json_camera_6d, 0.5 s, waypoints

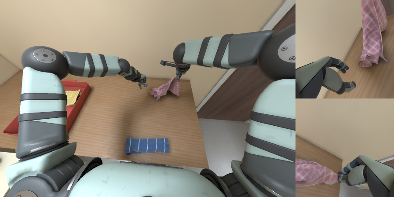R 180 -130 584, -1 57 82, 53 -70 49, 0, tips 11 31 105, 16 40 105, 4 41 105, -8 36 47. L -37 -93 676, 1 57 82, -39 76 -52, 35, tips 13 -15 104, 20 -63 105, 5 -63 105, -8 -34 55. Base. Head 5 55. Camera 637, 0 -57 -82
{"right": {"position": [0.180, -0.130, 0.584], "rotation": [-0.850, -0.437, 0.294, 0.526, -0.696, 0.489], "gripper": 0.000, "thumb": [0.011, 0.031, 0.105], "index": [0.016, 0.040, 0.105], "middle": [0.004, 0.041, 0.105], "ring": [-0.008, 0.036, 0.047]}, "left": {"position": [-0.037, -0.093, 0.676], "rotation": [0.919, 0.320, -0.229, -0.394, 0.757, -0.521], "gripper": 0.035, "thumb": [0.013, -0.015, 0.104], "index": [0.020, -0.063, 0.105], "middle": [0.005, -0.063, 0.105], "ring": [-0.008, -0.034, 0.055]}, "base": [0.000, 0.000, 0.000], "head": [0.088, 0.961]}

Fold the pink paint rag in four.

{"right": {"position": [0.181, -0.132, 0.576], "rotation": [-0.852, -0.435, 0.293, 0.524, -0.696, 0.490], "gripper": 0.000, "thumb": [0.015, 0.054, 0.095], "index": [0.016, 0.029, 0.100], "middle": [0.004, 0.031, 0.099], "ring": [-0.008, 0.036, 0.046]}, "left": {"position": [-0.037, -0.093, 0.677], "rotation": [0.919, 0.320, -0.229, -0.393, 0.757, -0.521], "gripper": 0.034, "thumb": [0.012, -0.015, 0.104], "index": [0.020, -0.063, 0.105], "middle": [0.005, -0.063, 0.105], "ring": [-0.008, -0.034, 0.055]}, "base": [0.000, 0.000, 0.000], "head": [0.087, 0.961]}
